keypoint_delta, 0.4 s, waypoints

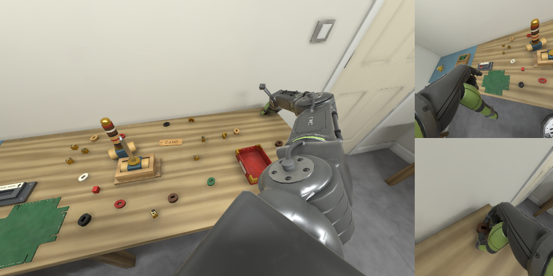R 341 550 762, -26 92 28, 73 0 68, 14, tips 18 24 107, 18 62 109, 6 43 70, -10 40 62, -21 39 56. L -418 233 62, 0 100 0, 74 0 -67, 72, tips 15 12 123, 15 -106 124, 6 -44 74, -10 -40 66, -21 -39 59. Base. Head -48 45. Camera 554, 0 71 70, 100 0 0

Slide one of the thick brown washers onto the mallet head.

R483469489508501506488501488t499503497i502490495m500500496r500500496l500500497 L500500500497500504504500498t500500500i500500500m500500500r500500500l500500500 B500500500
